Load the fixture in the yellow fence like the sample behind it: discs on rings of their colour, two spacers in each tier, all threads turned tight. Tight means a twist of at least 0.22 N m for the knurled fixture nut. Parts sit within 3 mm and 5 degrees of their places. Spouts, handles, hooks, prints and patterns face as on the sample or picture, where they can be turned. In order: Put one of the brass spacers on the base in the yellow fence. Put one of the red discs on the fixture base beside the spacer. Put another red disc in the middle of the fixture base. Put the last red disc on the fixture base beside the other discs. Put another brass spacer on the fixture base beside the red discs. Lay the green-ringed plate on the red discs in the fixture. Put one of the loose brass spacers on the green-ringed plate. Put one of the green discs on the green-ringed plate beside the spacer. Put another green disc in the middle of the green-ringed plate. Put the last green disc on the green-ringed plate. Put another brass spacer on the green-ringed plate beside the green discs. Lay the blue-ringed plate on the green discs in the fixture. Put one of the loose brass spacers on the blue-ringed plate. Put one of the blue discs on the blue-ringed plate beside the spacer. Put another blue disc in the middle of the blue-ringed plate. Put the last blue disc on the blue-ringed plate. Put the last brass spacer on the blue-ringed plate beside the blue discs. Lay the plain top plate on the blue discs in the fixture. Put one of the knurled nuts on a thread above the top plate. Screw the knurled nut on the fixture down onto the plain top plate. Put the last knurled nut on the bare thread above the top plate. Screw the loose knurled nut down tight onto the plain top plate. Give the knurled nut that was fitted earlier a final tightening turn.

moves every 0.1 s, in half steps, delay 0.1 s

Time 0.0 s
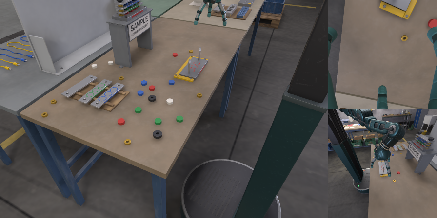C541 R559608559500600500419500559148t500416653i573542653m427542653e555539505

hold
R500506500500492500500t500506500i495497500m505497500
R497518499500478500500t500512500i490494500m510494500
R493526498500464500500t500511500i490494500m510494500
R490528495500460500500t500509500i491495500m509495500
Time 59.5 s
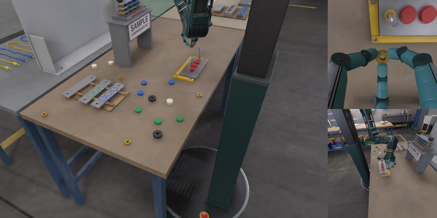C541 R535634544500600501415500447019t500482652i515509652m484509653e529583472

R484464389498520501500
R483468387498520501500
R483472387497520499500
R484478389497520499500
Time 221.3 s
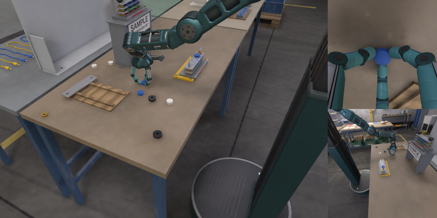C541 R473656487500600500458500409025t500479652i518511652m483510653e522575448

R500502500
Ri496498498
Rt500503499i495497498m505497498
Rt500504498m506497497
hold
R500494500i494496497m507496497
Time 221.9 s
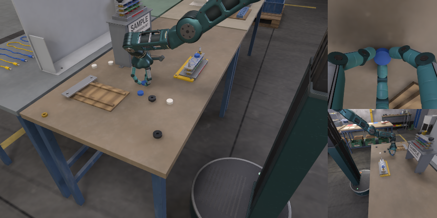C541 R473657487500600500458500409025t500479652i518511652m483510652e522575448

R500480500
R500460500
R502446499t500505498m506496497
R505442502500498500500
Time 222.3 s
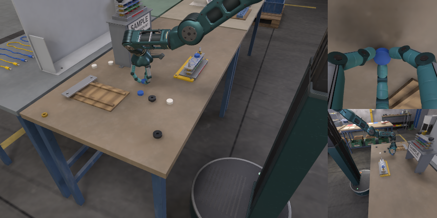C541 R473653487500600500458500409024t500479652i518510652m483510652e524577447

R513450506500496500500
R529460515499492498500
R548468525499486498500
R566476533500480500500
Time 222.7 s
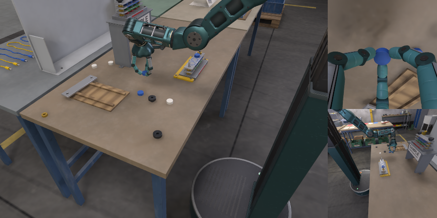C541 R475642489500600500461500408024t500479652i518510652m483510652e529582446

R575480536500478500500
R578484537500478500500
R577486540500478500500
R577488540500478500500
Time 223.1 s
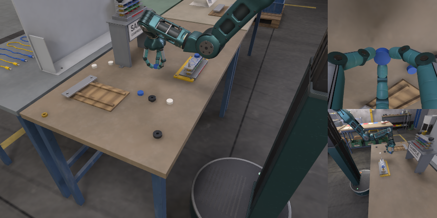C541 R490637496500600500475500403024t500479652i518510652m483510652e542590446

R576490538500476500500
R576492538500476500500
R579492539502478499500
R579494539502478499500
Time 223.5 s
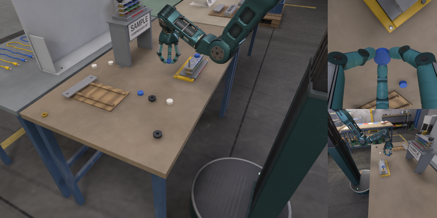C541 R506635504500600500491500400024t500479652i518510652m483510652e553595446

R578496537499478498500
R579498539499476498500
R577498540500476500500i495495497m505496497
R573502537500478500500i495495497m505496497
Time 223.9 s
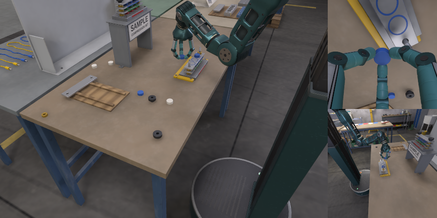C541 R522634512500600500507500400024t500479652i518510652m483510652e562598446

R568504534502480499500i495495498m505496498
R554512525502486499500i495495498m505496498
R531518514500492500500i495495498m505496498
R513518506500496500500i495495497m506495497
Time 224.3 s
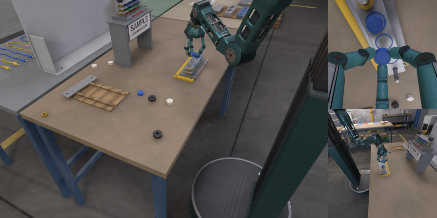C541 R536635519500600500521500402025t500479652i518510652m483510652e568599446

R503510503i495495497m506495497
Ri495495497m506495497
Ri495495497m505495497
Ri495495497m505495497
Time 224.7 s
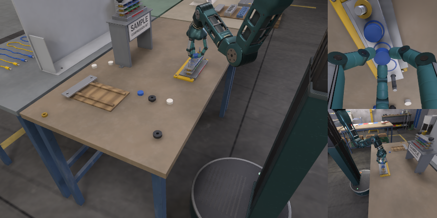C541 R537638520500600500523500403024t500479652i518510652m483510652e569599446

Ri495495498m505495498
Ri495495498m505495498
R500498500i495495498m505495498
Ri495495497m505495497
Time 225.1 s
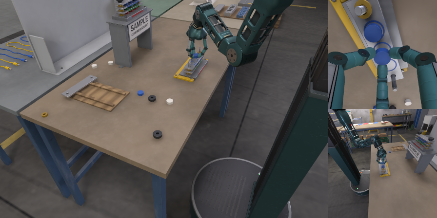C541 R537638520500600500522500403025t500479652i518510652m483510652e569599446

Ri495495497m505495497
Ri495495497m505495497
Ri495495497m505495497
Ri495495497m505495497
R500504500i495495498m505495498
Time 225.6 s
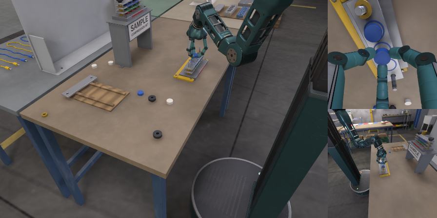C541 R537638520500600500522500403024t500479652i518510652m483510652e569599446

R500508500i495495498m505495498
R499514498i495495498m505495498
R499518498i495495497m505495497
R500518500i495495497m505495497
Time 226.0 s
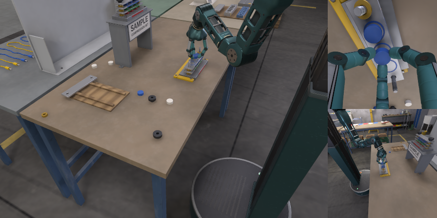C541 R537639520500600500522500403024t500479652i518510652m483510653e570599446

R500512500t500504499i496496498m504496498
R500506500500498500500t500501500i499499500m501499500
Rt500499500i501500500m499500500
Rt500499500i501501500m499501500
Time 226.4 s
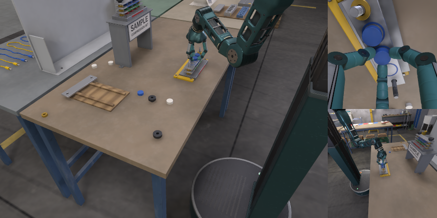C541 R537642520500600500523500403025t500478652i518511652m483510653e570600445

Rt500498500i502501500m498501500
Rt500498500i502501500m498501500
Rt500497500i502501500m498501500
Rt500499500i502501500m496502500
R500496500t500499500
R500480500
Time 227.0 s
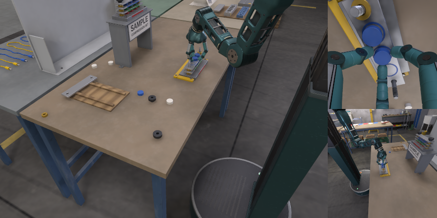C541 R537642520500600500523500403032t500475652i521512652m480512653e570600445

R496466500
R478468493
R455478487t500499500i501501500
R427490476
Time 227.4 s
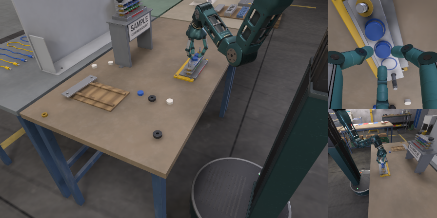C541 R536637519500600500523500403035t500474652i522513652m477513653e569599446

R410498465500502500500
R400506456
R401508452500502500500
R404510444
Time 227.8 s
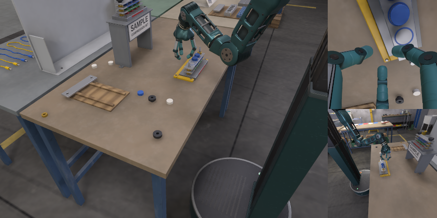C541 R519636513500600500522500403036t500474652i523513652m477513653e562598446

R407510441498502501500
R411510437
R413512432500502500500
R418514428500502500500
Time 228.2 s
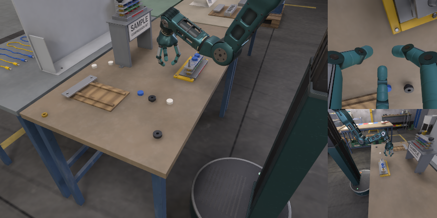C541 R499638501500600500521500402036t500474652i523513652m477513653e554596444

R422516422500502500500
R425516419
R431518417501502502500
R435518417
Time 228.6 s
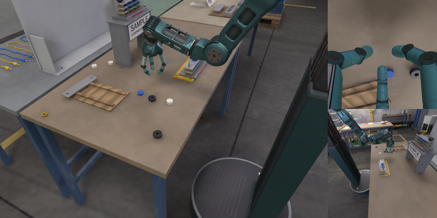C541 R483641485501600500520500402036t500474652i523513652m477513653e545594440

R445520420498502501500
R460520438498502501500
R474520459
R488512479
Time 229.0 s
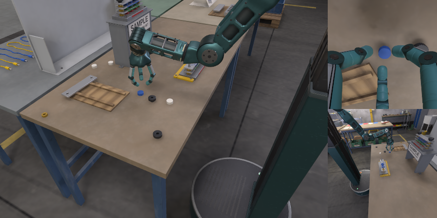C541 R472645469500600500519500402036t500474652i523513652m477513653e538591435

hold
hold
R501500502
R500502500
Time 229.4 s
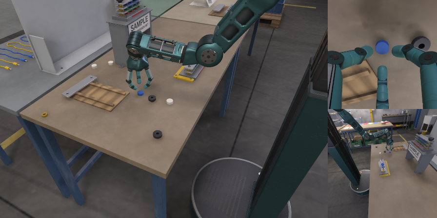C541 R470647467500600500518500402036t500474652i523513652m477513653e537591434

R500514500
R501526502
R501534502
R501538502t500502500i498499500m503498500
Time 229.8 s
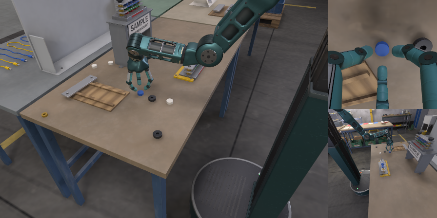C541 R470650467500600500519500402036t500474652i523513652m477513653e537591434

R500532500t500505500i496498500m505497500
R500524500
Rt500505500i496498500m505497500
R500504500t500505500i496497500m505497499
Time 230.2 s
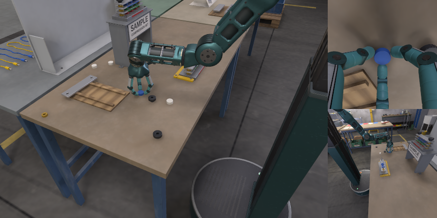C541 R470656467500600500518500402029t500477652i520512652m481511653e537590434

Rt500501500i499500500m501499499
Rt500503498i495497497m505497497
R500498500t500505497i493496496m508495496
R500486500
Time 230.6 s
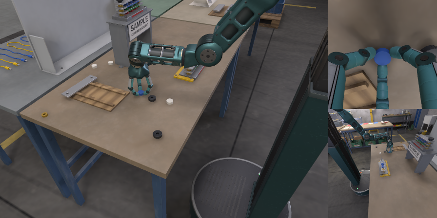C541 R470657467500600500518500402025t500479652i519511652m483510652e537590434

R501468502m507496497
R508452505
R518442513
R534440523
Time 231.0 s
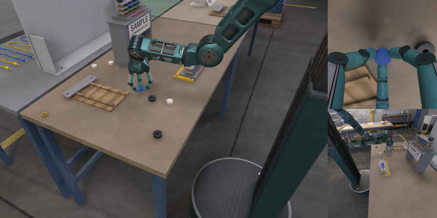C541 R471649468500600500518500402024t500479652i518511652m483510652e538591434

R549444535
R561454543499502498500
R566462546
R569470547
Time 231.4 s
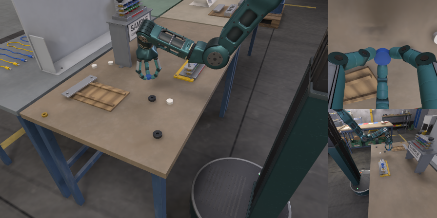C541 R481638475500600500518500402024t500479652i518511652m483510652e544594436

R569476549
R570480551
R572484550
R572486550500502500500
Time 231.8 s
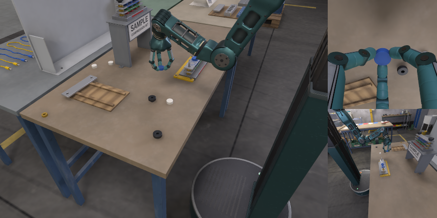C541 R496634485500600500518500402024t500479652i518511652m483510652e553597438

R573488552
R570490551
R570494551
R572496550
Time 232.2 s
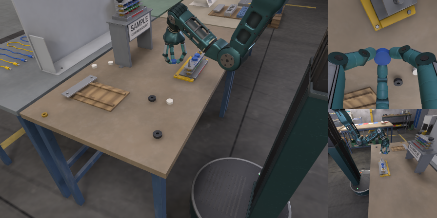C541 R511631496500600499517499401024t500479652i518511652m483510652e560599439

R573498552
R572500550
R569504547502502499500
R554514537
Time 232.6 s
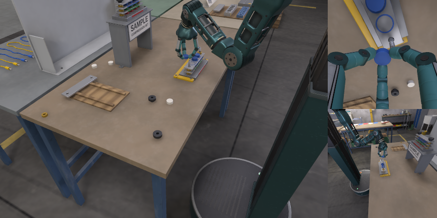C541 R526631506500600500517500401024t500479652i518511652m483510652e566600441

R538522528
R521530516
R508530505
R500520500
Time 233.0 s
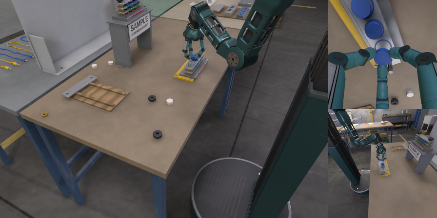C541 R533636511500600500516500401024t500479652i518511652m483510652e569600442

hold
hold
hold
R499504498
R499508498
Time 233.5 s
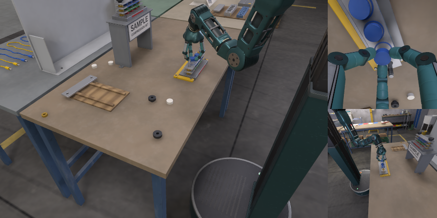C541 R533637511500600500516500401024t500479652i518511652m483510652e569600441

R502514499
R500518500
R500518500
R500512500t500503499i496497498m505497498
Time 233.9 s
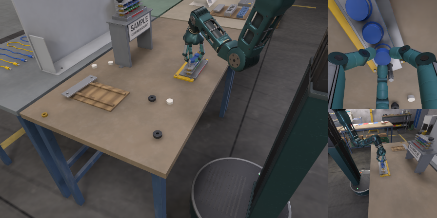C541 R533640511500600500516500401024t500479652i518511652m483510652e570601440

Rt500501499i499499499m502499499
R500502500500498500500t500499500i501500500m499500500
Rt500499500i501501500m499501500
Rt500498500i502501500m498501500
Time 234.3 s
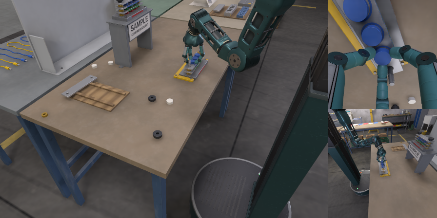C541 R533642511500600500517500401026t500479652i519511652m482510652e570601440

Rt500497500i502501500m498501500
Rt500498500
R500496500m497502500
R500478500t500499500
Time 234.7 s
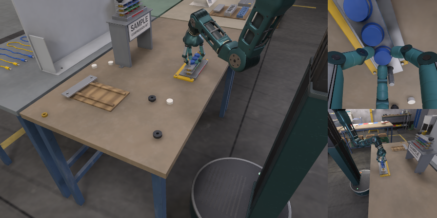C541 R533642511500600500517500401031t500476652i521512652m480511653e570601440

R497458497t500500501m499501500
R481446484500494500500
R464444466500488500500
R444448446500484500500
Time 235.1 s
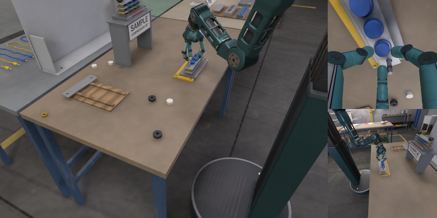C541 R531635510500600500518500402033t500475653i522512652m478512653e569600441

R428454433499480498500
R419460426497476499500
R416464424498476501500
R418468424498476501500
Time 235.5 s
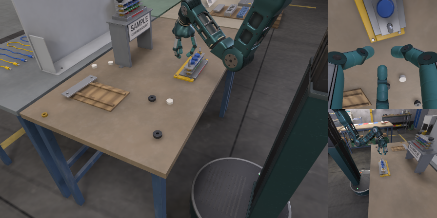C541 R518625497501600501532500405033t500476653i522512652m479512653e564600440

R418470422498474501500
R418472422498474501500
R416474423498476501500
R415476421498476501500
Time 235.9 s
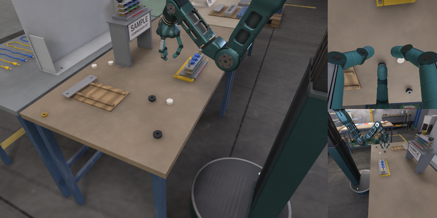C541 R501619481501600500548500412033t500476653i522512652m479512653e556598438

R415476421498474501500
R416478423500474500500
R416478423500476500500
R415478421499476503500
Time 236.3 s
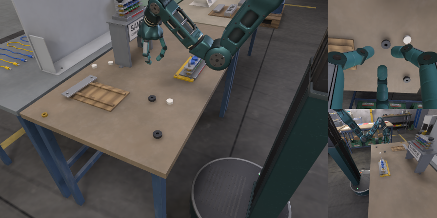C541 R483614465501600500563500423033t500476653i522512652m479512653e545594435

R415478421499474503500
R417482420498474501500
R417482420498476501500
R416482423498476501500
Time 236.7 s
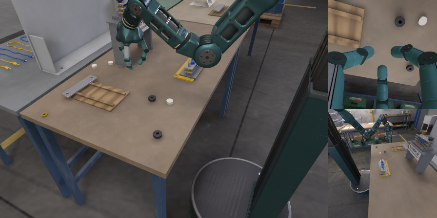C541 R466609448501600500576500435033t500476653i522512652m479512653e533588429

R416482423501474502500
R415484421501474502500
R415484421499474503500
R415484421499476503500
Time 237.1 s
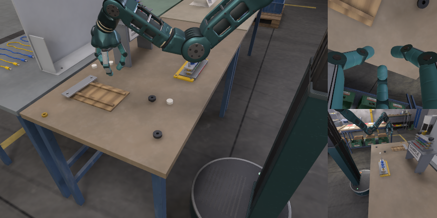C541 R448606432501600501586499450033t500476653i522512652m479512653e521579423

R416486423498476501500
R416490423500476500500
R420492429501476502500
R436498443499480503500
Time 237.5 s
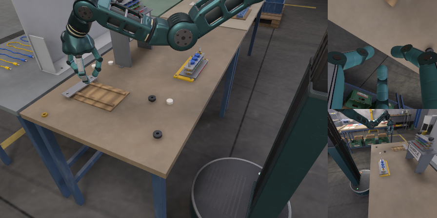C541 R431603416502600500594499466033t500476653i522512652m479512653e509564416

R456504461499486503500
R478504481
hold
hold
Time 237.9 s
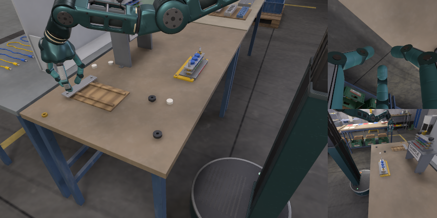C541 R421604406501600500597499476033t500476653i522512652m479512653e503551412

hold
hold
hold
B503500500
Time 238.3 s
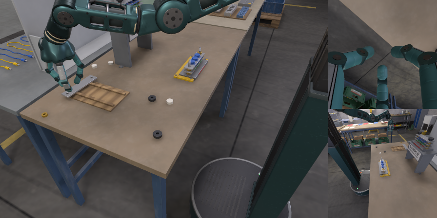C541 R421603406500600500597500476033t500476653i522512652m479512653e503551412

B513500500
B527500500
B542500500
B553500500
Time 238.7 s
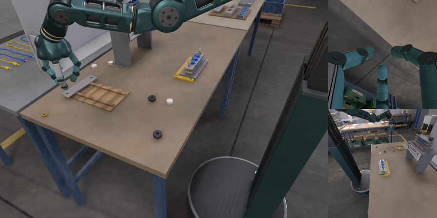C541 R416602409500600500597500476033t500476653i522512652m479512653e498552414

B561500499
B564500499
B564500499
B560500500
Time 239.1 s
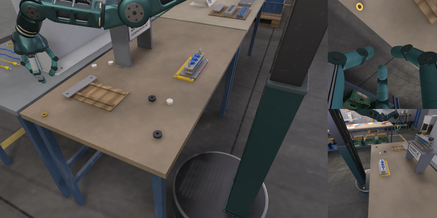C541 R392604421501600500597499475033t500476653i522512652m479512653e477552425

B554500500
B543500500
B530500500
B515500500
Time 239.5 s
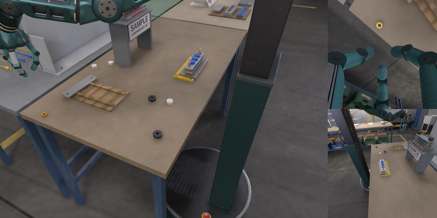C541 R373604431501600500597499475033t500476653i522512652m479512653e457551435

hold
hold
hold
hold
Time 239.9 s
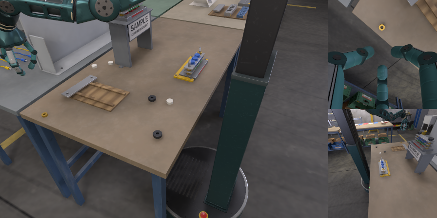C541 R372603431500600500597500475033t500476653i522512652m479512653e454551437

hold
hold
hold
hold
